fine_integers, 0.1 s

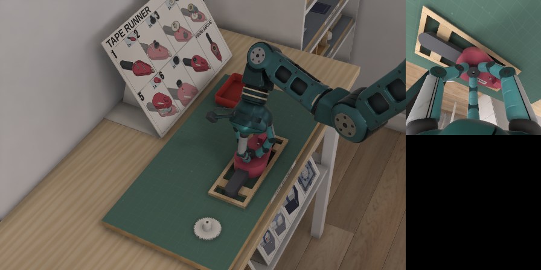R 498 31 74, 0 0 -100, 31 -95 0, 22, tips 0 -19 152, 17 10 152, -17 10 153. Camera -172 821 1098, 53 -50 -68, -71 -70 -3
49758,3097,7430,31037,4851,37,2220,0,-1896,15233,1689,975,15232,-1709,987,15270

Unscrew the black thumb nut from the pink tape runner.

49748,3103,7506,31203,3686,-25,2311,0,-1996,15232,1794,1028,15234,-1787,974,15248
